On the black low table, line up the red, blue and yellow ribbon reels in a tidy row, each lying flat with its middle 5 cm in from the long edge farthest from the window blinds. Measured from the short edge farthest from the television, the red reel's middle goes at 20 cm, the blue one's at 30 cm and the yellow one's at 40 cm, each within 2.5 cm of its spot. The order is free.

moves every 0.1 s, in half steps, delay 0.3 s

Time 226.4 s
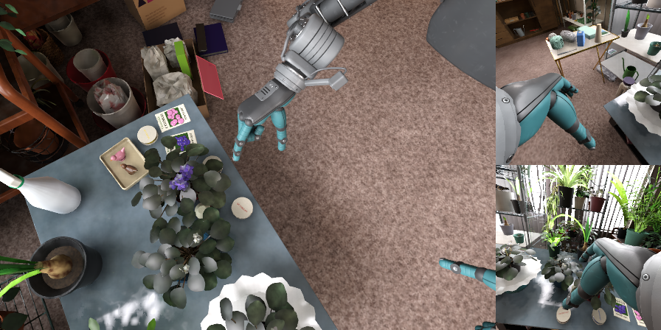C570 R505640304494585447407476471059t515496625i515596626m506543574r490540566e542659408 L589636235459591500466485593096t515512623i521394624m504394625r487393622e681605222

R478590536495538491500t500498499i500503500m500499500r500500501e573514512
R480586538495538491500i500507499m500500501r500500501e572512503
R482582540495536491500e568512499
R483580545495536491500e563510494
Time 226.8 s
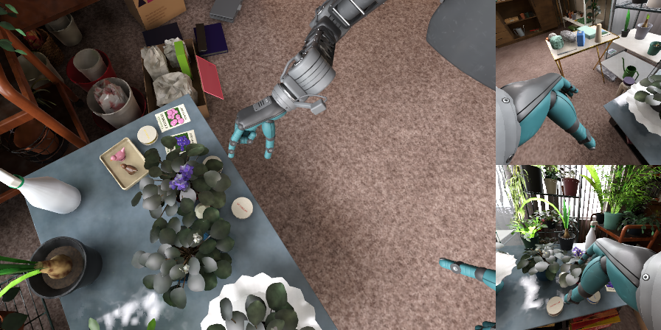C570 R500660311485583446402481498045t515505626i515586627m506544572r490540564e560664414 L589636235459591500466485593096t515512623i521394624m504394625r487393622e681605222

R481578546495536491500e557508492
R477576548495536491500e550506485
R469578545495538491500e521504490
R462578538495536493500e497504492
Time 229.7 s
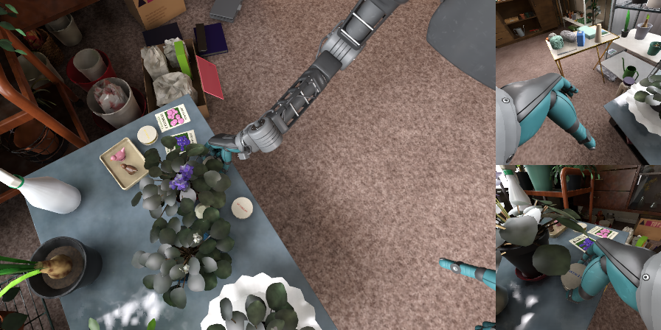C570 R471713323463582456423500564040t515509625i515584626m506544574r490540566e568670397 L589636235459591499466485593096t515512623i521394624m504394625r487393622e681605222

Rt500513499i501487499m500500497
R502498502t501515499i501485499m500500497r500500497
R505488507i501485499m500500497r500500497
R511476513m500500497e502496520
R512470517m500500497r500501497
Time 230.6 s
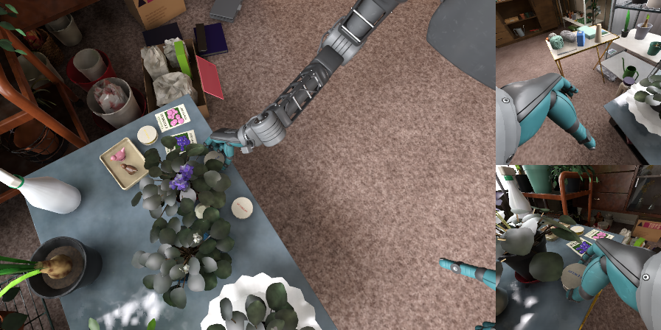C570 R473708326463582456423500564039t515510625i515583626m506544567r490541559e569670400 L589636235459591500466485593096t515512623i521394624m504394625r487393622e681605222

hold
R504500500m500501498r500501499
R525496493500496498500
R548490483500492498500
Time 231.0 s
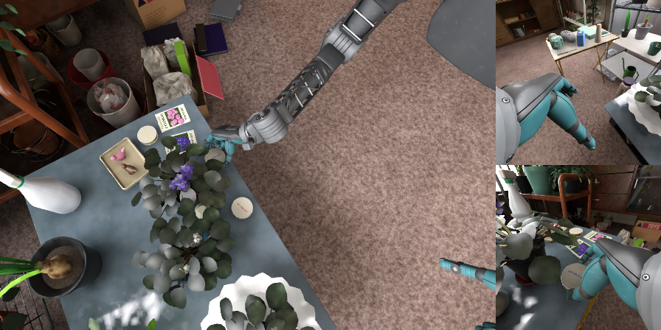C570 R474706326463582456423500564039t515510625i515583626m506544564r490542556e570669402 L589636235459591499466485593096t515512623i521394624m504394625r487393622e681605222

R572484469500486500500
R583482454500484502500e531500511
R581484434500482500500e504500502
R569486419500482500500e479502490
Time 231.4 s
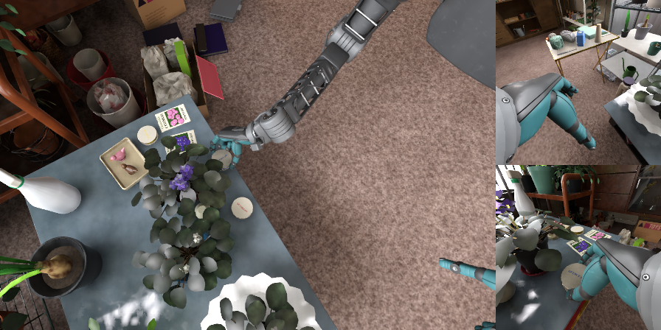C570 R483704323466582454419500559039t515510625i515583626m506545563r490543556e575670404 L589636235459591499466485593096t515512623i521394624m504394625r487393622e681605222

R550490405498482500500e477506466
R537494395498482500500e465506450
R533500391500482498500e456504443
R531506393500482500500e460502438
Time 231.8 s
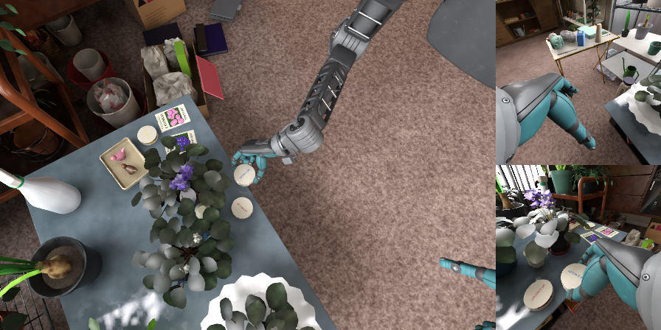C570 R498701309471582450413500549039t515510625i515583626m506545563r490543556e574670403 L589636235459591499466485593096t515512623i521394624m504394625r487393622e681605222

R531512395500480500500e456498439
R531516397500480498500e460494438
R529520398498482498500e458490435
R530524401498482500500e454484435
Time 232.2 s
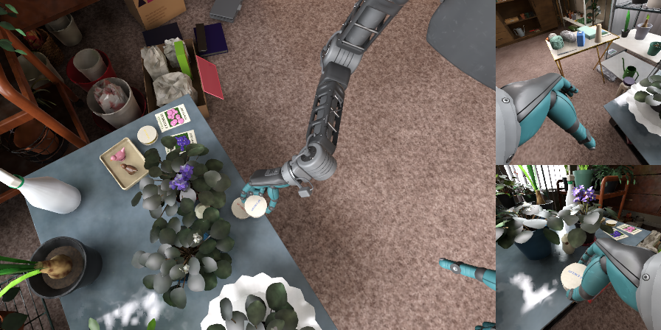C570 R507703282479582447407500536039t515510625i515583626m506545563r490543556e564671387 L589636235459591499466486593096t515512623i521394624m504394625r487393622e681605222

R521528416500486500500e452480441
R513530435500490500500e459478448
R504528458e478486464
R500524476t502512499i501489499e494494475
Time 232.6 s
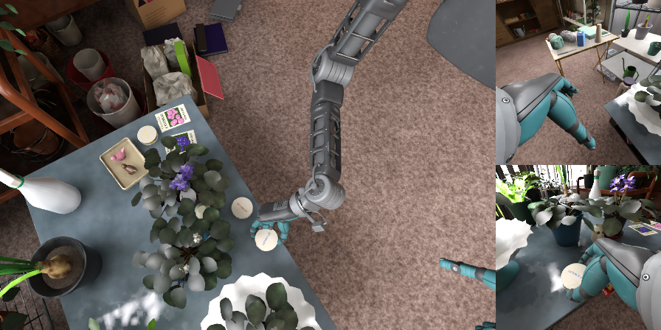C570 R513708261486582444403500524039t515510625i515583626m506545563r490543556e554667373 L589636235459591499466486593096t515512623i521394624m504394625r487393622e681605222

R501514490t500504500i500496500
R500504498t500499500i500501500
Rt500497500i500503500
Rt500495500i500505500
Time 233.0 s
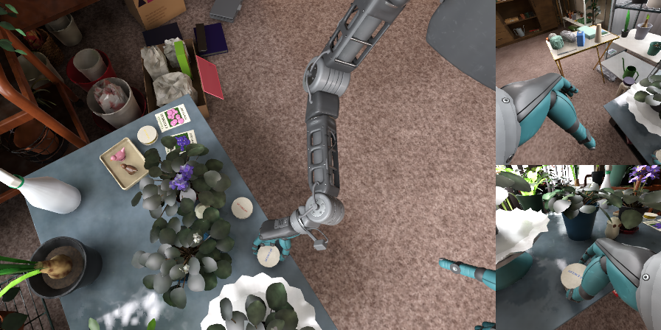C570 R513713255487582444402500522039t515510625i515584626m506545563r490543556e552665367 L589636235459591499466486593096t515512623i521394624m504394625r487393622e681605222

Rt500492500i500508500m500499505r500498504
Rt500494500i500505500m500499506r500499505
Rt500497500m500500506r500500506
Rm500500506r500499506
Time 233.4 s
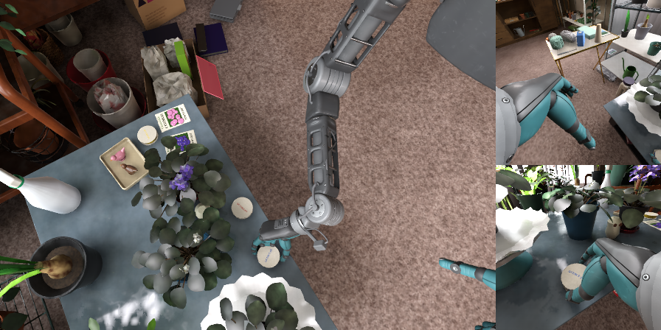C570 R513713255487582444402500522045t515506625i515588626m506545563r490543556e552665367 L589636235459591499466485593096t515512623i521394624m504394625r487393622e681605222

Rm500500506
Rr500498504
hold
hold
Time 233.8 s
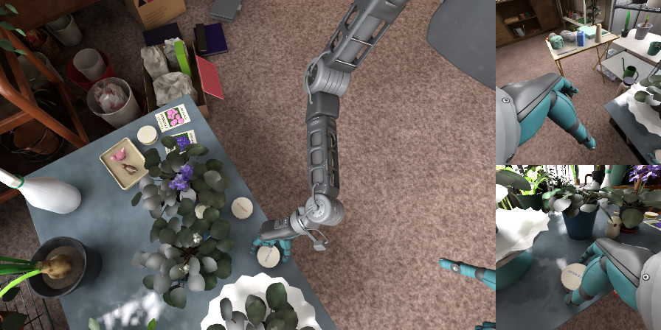C570 R513713255487582444402500522051t515502625i515592626m506544572r490541564e552665367 L589636235459591499466485593096t515512623i521394624m504394625r487393622e681605222

R503484512t500496500i500505500
R503464526
R501454548500504498500
R495454566500508498500
R484470579502514500500e492502561
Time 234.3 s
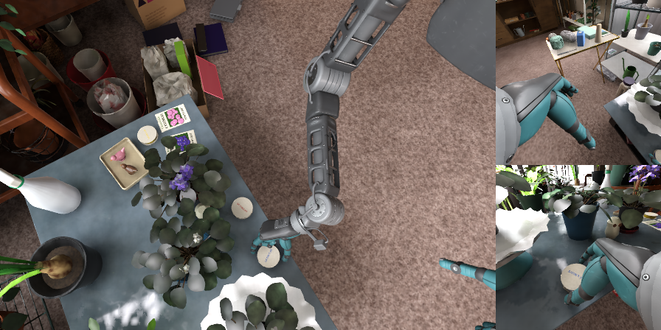C570 R514712256487582444402500522052t515501625i515593626m506544574r490540566e552666368 L589636235459591499466486593096t515512623i521394624m504394625r487393622e681605222

R475488586504520500500e492498559
R467500589504522498500
R463504587504522498500
R462506579504520498500
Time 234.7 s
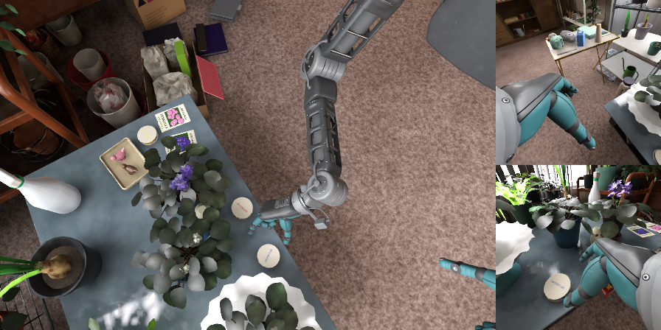C570 R512703272484583446404500529058t515498625i515597626m506544574r490540566e550666383 L589636235459591500466485593096t515512623i521394624m504394625r487393622e681605222

R463506567504518498500
R469506551502516500500e493494527
R476504536502512500500
R488504521
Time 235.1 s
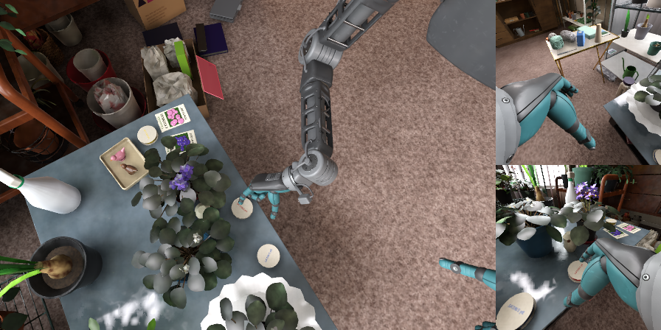C570 R504703288478584450409501542058t515498625i515597626m506544574r490540566e550666391 L589636235459591500466485593096t515512623i521394624m504394625r487393622e681605222

hold
hold
hold
R493512487t500503500i500496500
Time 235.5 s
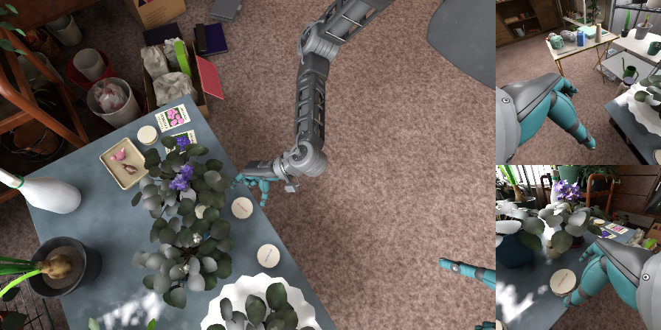C570 R499704297474585454413500550058t515498625i515597626m506544574r490540566e549665396 L589636235459591500466485593096t515512623i521394624m504394625r487393622e681605222

R486526476i500496501r500500499
R485532470i500497500r500501500
R487532473t500503500i500497500
R490528481t500500499i500500499r500500501
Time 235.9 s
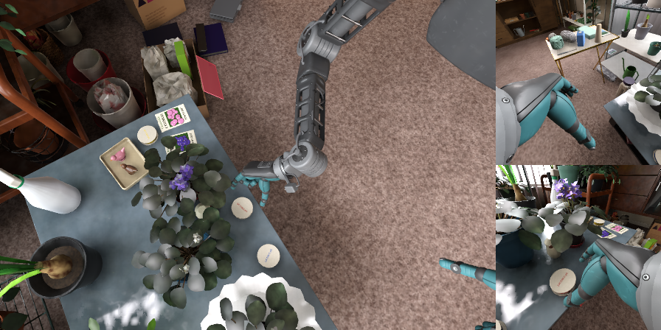C570 R498706295474585454413500550055t515499625i515594626m506544574r490540566e549666393 L589636235459591500466485593096t515512623i521394624m504394625r487393622e681605222

R493520489t500504500i500498500r500500499
R497512494t500499500i500501500r500499500
Ri500501500
hold
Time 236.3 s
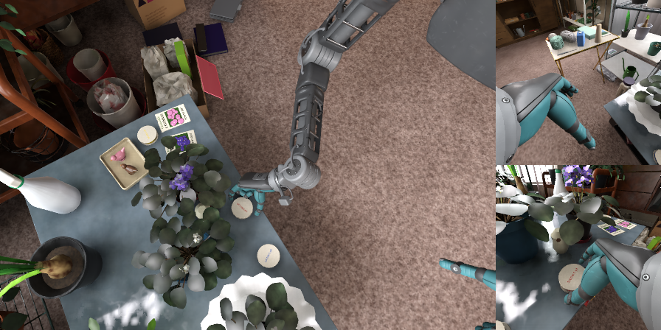C570 R496712290474585454413500550051t515502625i515591626m506544574r490541566e550666388 L589636235459591499466486593096t515512623i521394624m504394625r487393622e681605222

Rt500506500i500496500
Rt500511500i500489500
Rt500511500i500489500
Rt500510500i500490500
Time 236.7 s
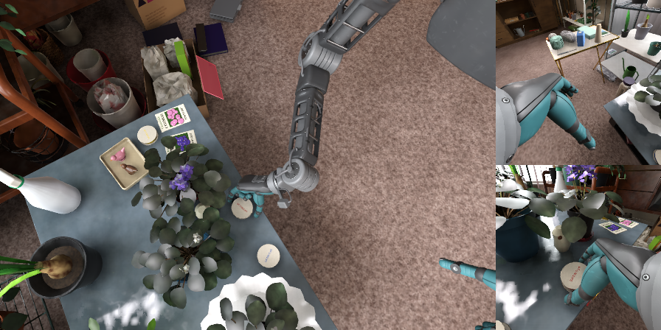C570 R495714289474585454413500550052t515501625i515593626m506544574r490540566e550666387 L589636235459591499466486593096t515512623i521394624m504394625r487393622e681605222

Rt500501500i500499500
Rt500506500i501494500m500500498r500501498
Rt500512499i501488499m500500497r500500497
Ri501487499m500500497
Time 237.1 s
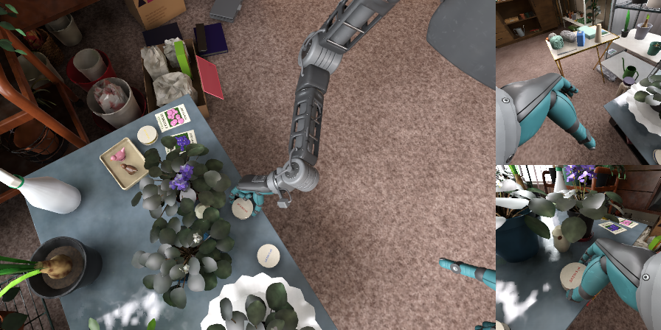C570 R495714289474585454413500550039t515510625i515584626m506544574r490540566e550666387 L589636235459591499466485593096t515512623i521394624m504394625r487393622e681605222

R500498502t501515498i501485498m500500497r500500497
R503488508t501515498m500500497r500500497
R507476513m500500497
R510470517m500500497r500500497
R511470515m500500497e494496519
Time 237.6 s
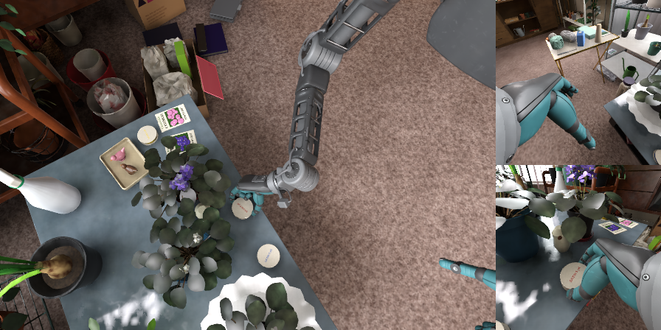C570 R495713290474585454413500550037t515511624i515582625m506544570r490540562e550666388 L589636235459591499466485593096t515512623i521394624m504394625r487393622e681605222

R505482509
Rm500500497r500501498
R500500500
hold
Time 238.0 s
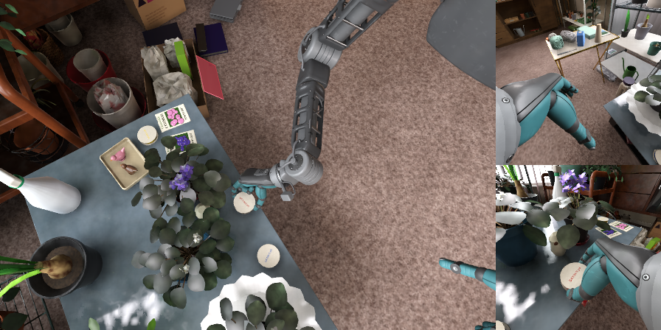C570 R497707293474585454413500550037t515511624i515582625m506544566r490540559e549666392 L589636235459591500466485593096t515512623i521394624m504394625r487393622e681605222

R502498496m500501498r500501498
R512494481
R526490458500502500500
R543486436r500501499
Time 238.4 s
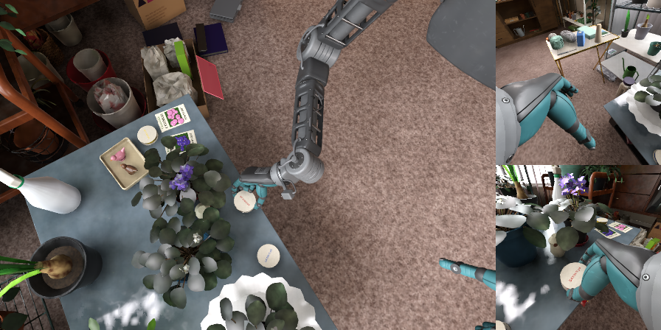C570 R497707293474585454413500550037t515511624i515582625m506544564r490541557e549666392 L589636235459591499466485593096t515512623i521394624m504394625r487393622e681605222

R552482421e518506425
R557484413e515500417
R557486411500502500500e501490414
R557490411e505486412
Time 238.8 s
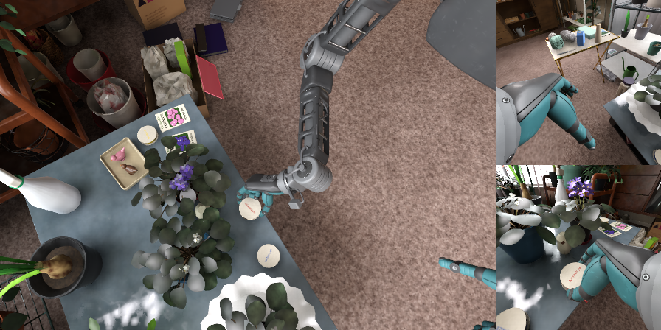C570 R502705285473585454414500551037t515511624i515582625m506545562r490542556e552667384 L589636235459591499466485593096t515512623i521394624m504394625r487393622e681605222

R556494409e521484410
R556502409e531482409
R554510409500502498500e532474407
R547518410e516460405
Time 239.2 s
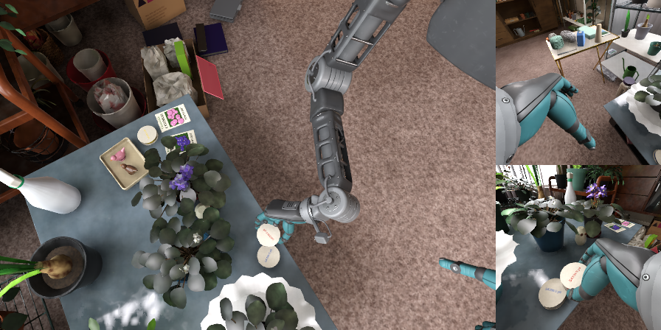C570 R516702264472585455414500552037t515511624i515582625m506545562r490543555e555665361 L588636235459591499466486593096t515512623i521394624m504394625r487393622e681605222

R535526415e501446408
R513534431e496444419
R499540450e501448434
R493538471e503460452
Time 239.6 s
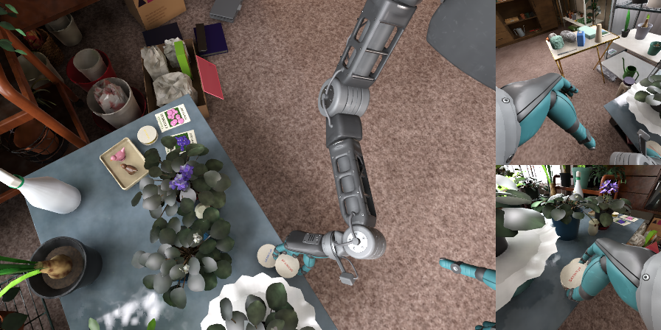C570 R527705244472585455415500553037t515511624i515582625m506545562r490543555e559656340 L589636235459591499466486593096t515512623i521394624m504394625r487393622e681605222

R493528485t501511499i501489499e503472470
R496514496t500504500i500496500e499486486
R498504500500500500500t500499500i500501500e498496496
Rt500497500i500503500
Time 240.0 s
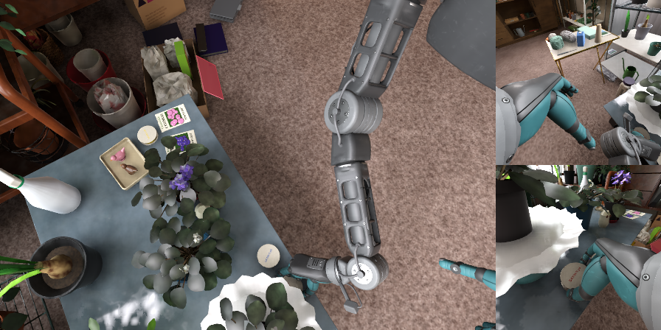C570 R527713234472585455415500553037t515511624i515582625m506545562r490543555e560647328 L589636235459591499466486593096t515512623i521394624m504394625r487393622e681605222

Rt500495500i500505500
Rt500491500i500510500m500499505r500498505
Rt500493500i500507500m500499506r500499506
Rt500496500m500500506r500499507
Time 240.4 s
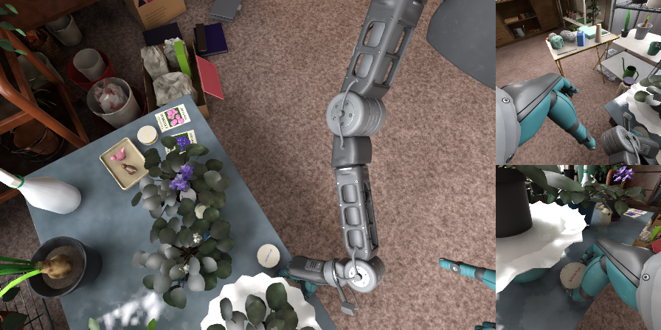C570 R527714234472585455415500553041t515509624i515584625m506545562r490543555e560646328 L589636235459591499466485593096t515512623i521394624m504394625r487393622e681605222

Rm500500506r500499506
Rm500500505
Rm500499505r500499503
hold
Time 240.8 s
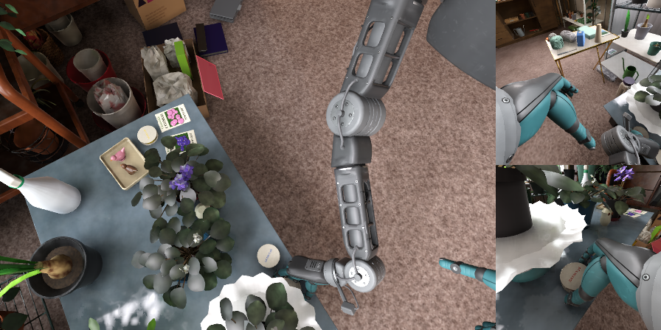C570 R527714234472585455415500553052t515502624i515592625m506544568r490541561e560646328 L589636235459591499466485593096t515512623i521394624m504394625r487393622e681605222

hold
R505480509t500496500i500504500
R510460523e460518536
R505454549500502500500e448530557
